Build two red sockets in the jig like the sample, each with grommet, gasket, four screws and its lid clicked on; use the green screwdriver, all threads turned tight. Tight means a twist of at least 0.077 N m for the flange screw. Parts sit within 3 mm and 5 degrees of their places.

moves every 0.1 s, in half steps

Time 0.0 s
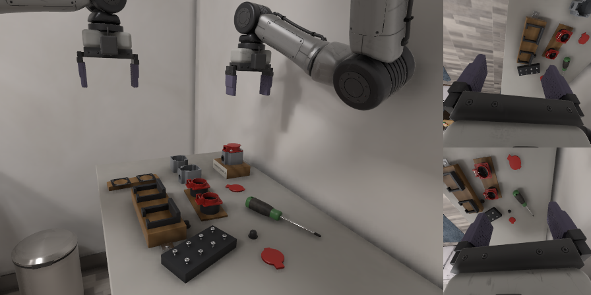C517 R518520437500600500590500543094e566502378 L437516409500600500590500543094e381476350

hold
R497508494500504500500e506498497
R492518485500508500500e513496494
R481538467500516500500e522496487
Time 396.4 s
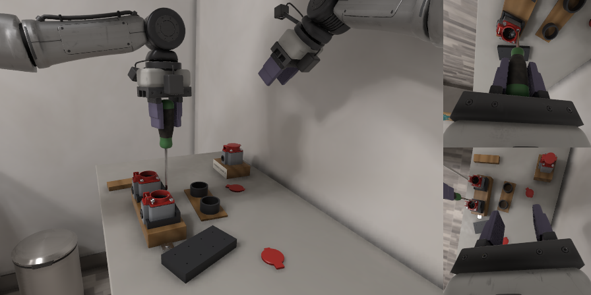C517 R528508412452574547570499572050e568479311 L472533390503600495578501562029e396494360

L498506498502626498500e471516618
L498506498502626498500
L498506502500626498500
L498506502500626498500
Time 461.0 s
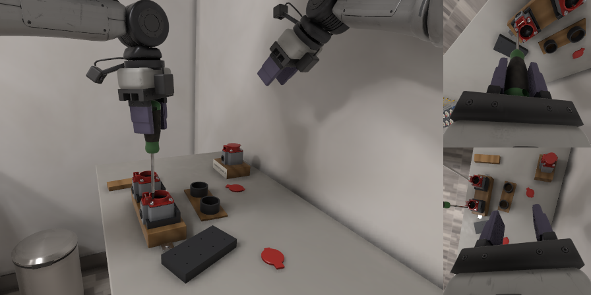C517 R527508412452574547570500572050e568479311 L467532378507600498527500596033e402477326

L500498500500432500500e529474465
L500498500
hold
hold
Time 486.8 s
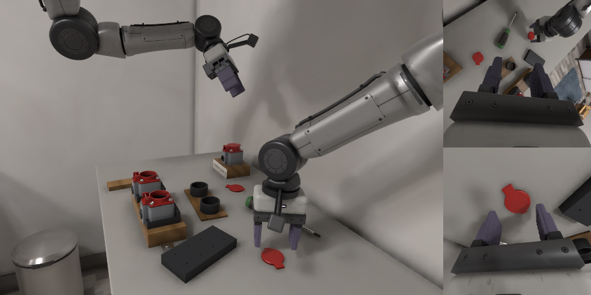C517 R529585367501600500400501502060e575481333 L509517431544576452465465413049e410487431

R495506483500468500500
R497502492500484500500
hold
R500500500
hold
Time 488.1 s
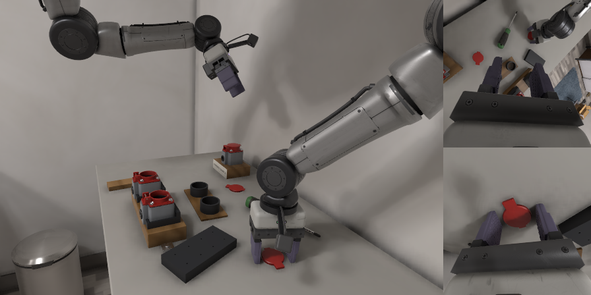C517 R528592365501600500400501492060e572484335 L509517431544576452465465413049e410486431

R500502500500500500474
hold
R500500500
hold
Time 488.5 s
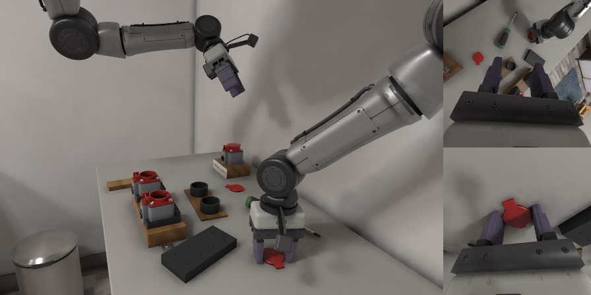C517 R528592366501600500400501492050e572484335 L509517431544576452465465413049e410486431

hold
hold
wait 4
R500494500
R494486503500504500500
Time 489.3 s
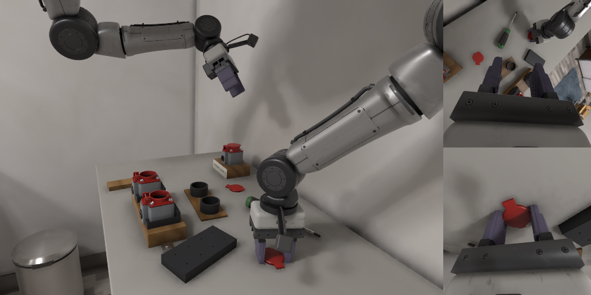C517 R528592366501600500400501492043e572483335 L509517431544576452465465413049e410486431

R481472507500514500500
R459460512500526502500
R436452520500542500500
R417448527500556500500
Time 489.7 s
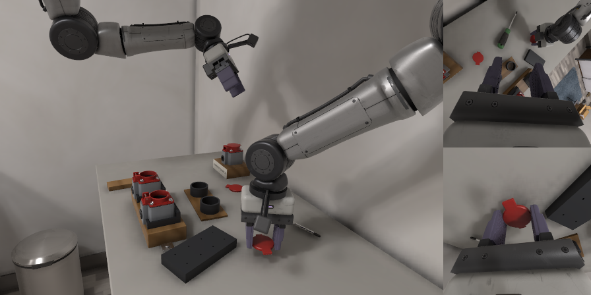C517 R523585367500600500400500505043e571484332 L509517431544576452465465413049e410486431

R402448531500564500500 L498500500
R398448532500568500500
R396448532500570500500e412534477
R396450532500570500500e401532477
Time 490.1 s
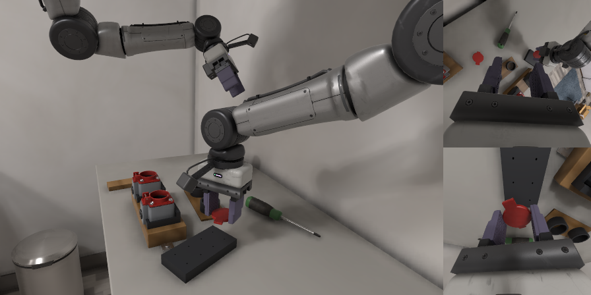C517 R503574374500600500413500550043e556490328 L509517431544576452465465413049e410486431

R394456532500572500500
R394462534500572500500
R402470531500568500500
R413478527500560500500
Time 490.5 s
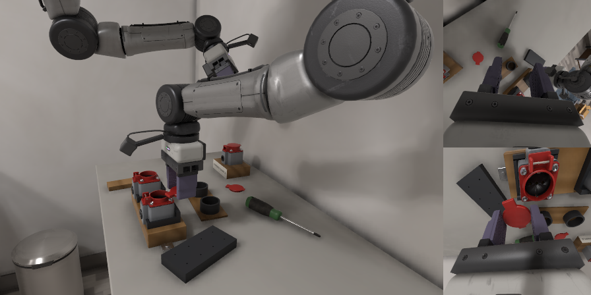C517 R478564381500600499455500589043e533495325 L509517431544576452465465413049e410486431

R436486520500544498500
R458492514500528500500
R481498507500512500500
R494498501500504500500
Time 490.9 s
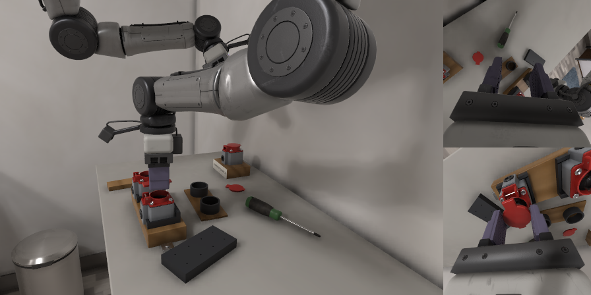C517 R468562384500600499477501597043e521496326 L509517431544576452465465413049e410486431

hold
hold
R502510500
R502518500500500498500
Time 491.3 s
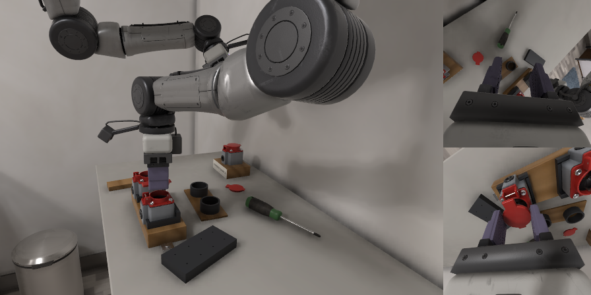C517 R468563384500600499477501597043e521496326 L509517431544576452465465413049e410486431

R502522500
R500522500
R500518500
R500512502
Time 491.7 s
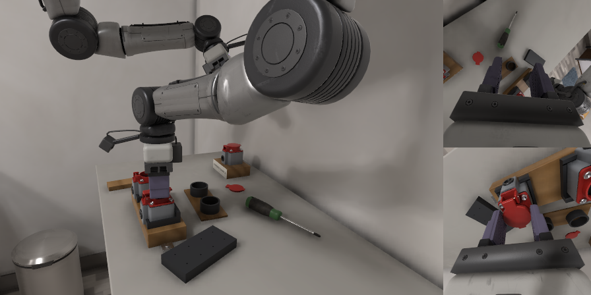C517 R468567384501600499477501597043e521496327 L509517431544576452465465413049e410486431

R500512500
R500512500
R500514500
R500518500
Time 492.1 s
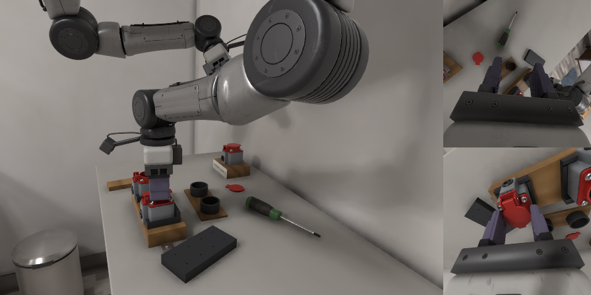C517 R468568384501600499477501597043e520496328 L509517431544576452465465413049e410486431

hold
R500518500500500498500
R500516500
hold
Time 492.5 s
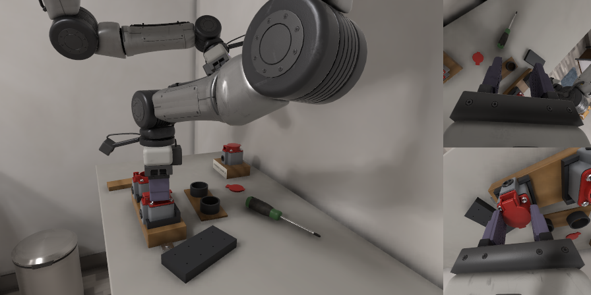C517 R468569384502600499477502597043e520497328 L509517431545576452465465413049e410486431

R500514500
R500508500
R500500500500500500514
hold
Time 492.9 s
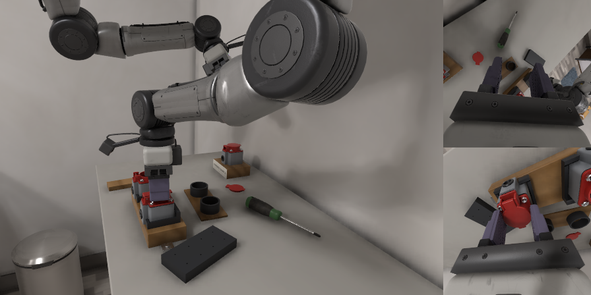C517 R468569384502600499477502597045e520497328 L509517431544576452465465413049e410487431

hold
R500498500
hold
hold
hold
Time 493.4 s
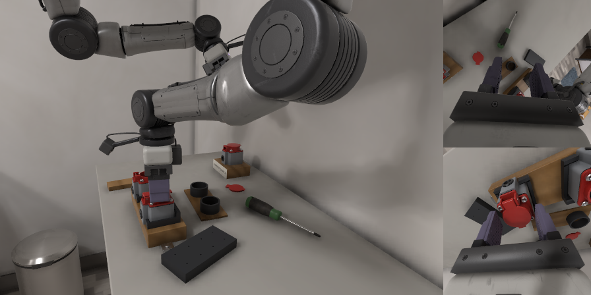C517 R468568384502600499477502597057e520497328 L509517431544576452465465413049e410486431

R500494500
R501484496
R507468483
R513456466
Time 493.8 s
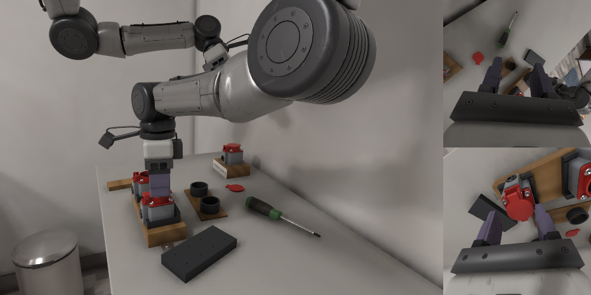C517 R469564382502600499477502597057e522496326 L509517431544576452465465413049e410486431

R522444442
R529436425
R534438416
R532444420e541466425
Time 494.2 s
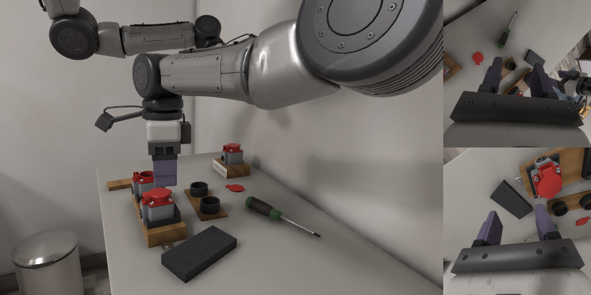C517 R475551367501600499477502597057e530492312 L509517431544576452465465413049e410486431

R525458440
R516472461
R507488483
R501496494
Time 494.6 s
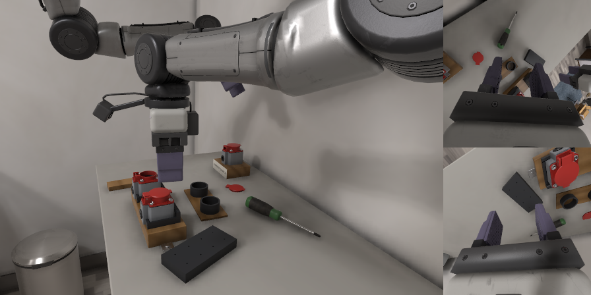C517 R478546360502600499477502597057e535487303 L509517431544576452465465413049e410486431

hold
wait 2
R500510500e500510500 L500510500e500510500
R500526500e500526500 L500526500e500526500
R500542500e500540500 L500542500e500540500
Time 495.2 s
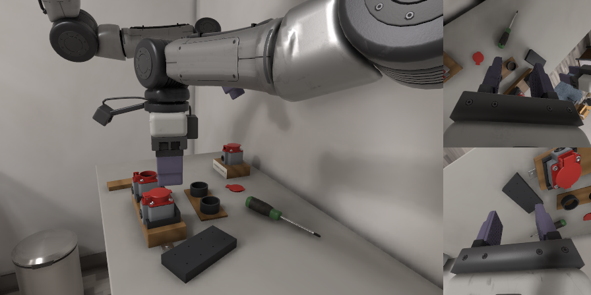C517 R478548359502600499477502597057e535489303 L509520431544576452465465413049e410489431

R500552500e500544502 L500550500e500546498
R500552502e500544502 L500552500e500544498
R500546502e500542500 L500546500e500542498
R500536500e500540498 L500536500e500540502
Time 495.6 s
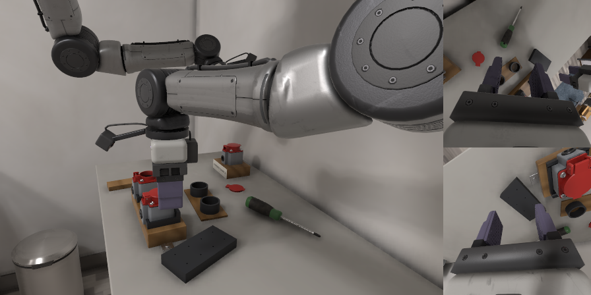C517 R478559360502600499477502597057e535499304 L509530431545576452465465413049e410498430

R500522500e501534496 L500522500e499534504
hold
hold
hold
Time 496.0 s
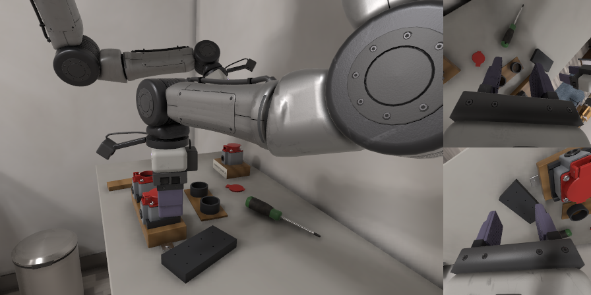C517 R478561360502600499477502597057e535503303 L509533431545576452465465413049e410502431

hold
hold
R506504513500502500500 L487502508501496506500
R513510530500506500503 L470502517500488514500
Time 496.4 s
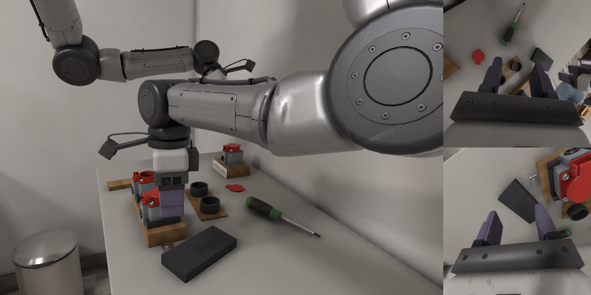C517 R479562361502600499478502598057e535503304 L507533432543577453468464412049e409502431

R525518557500512500500 L445502535502474526500
R532522576500518502500 L424504548501462536500
R541528595502520502500 L406504559503452544500
R546530604502522500503 L396504564505446548500
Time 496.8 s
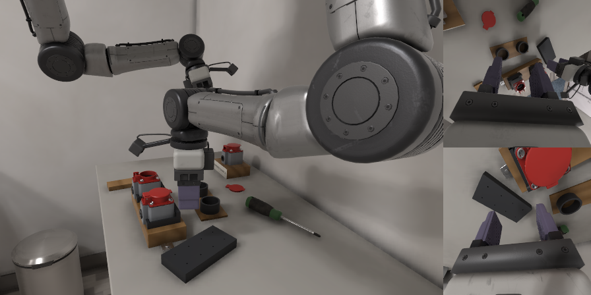C517 R486567378501600499490501600060e535507312 L490534442533588466505462408049e399500433

R549532610500524500500 L391504567509442547500
R547532612500524500500 L389504567513440543500
R549532610502524500500 L389504567514438540500
R549532608502524500500e487516577 L393502567516438538500
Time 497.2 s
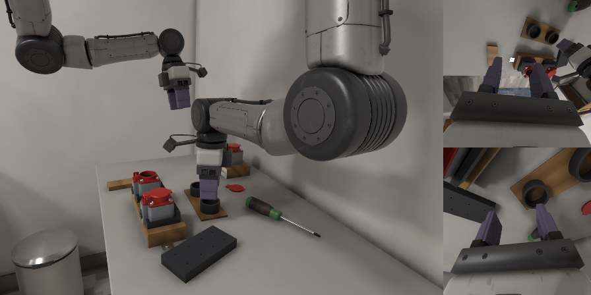C517 R496574401501600499508501600060e533512328 L467534456515598485554479418049e385496434

R549532608500524500500e486514581 L402502561517442532500
R547530610500524502500e487510589 L413502554518450526500
R549530610502524500500 L435500540515462518500
R549530608502524500500 L459500526510476511500
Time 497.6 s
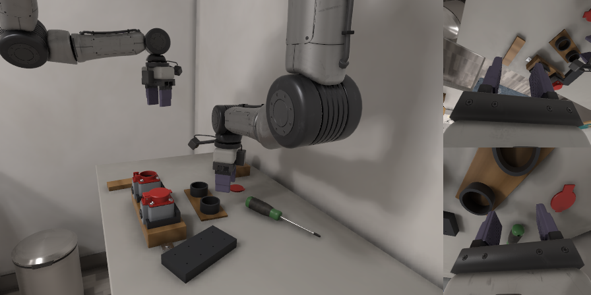C517 R506581424500600499525501597060e531514347 L451534466501600498580498440049e376493434

R546530600502522500500 L481500511505488505500
R539524587500520500500 L493500505
R530518562500514500500 L500500500
R518512542502508500500
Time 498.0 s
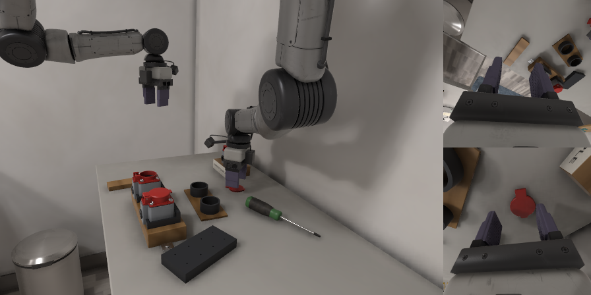C517 R514586441500600499537501593060e530512364 L449534467500600500582500442049e375492433

R507506519502504500500
hold
hold
R502516498
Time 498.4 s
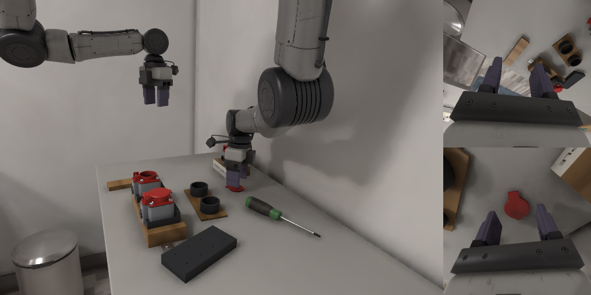C517 R514586442500600500539500592060e529512367 L449534467500600500582500442049e375492433

R500530498
R500530500
R500520500
R500510500
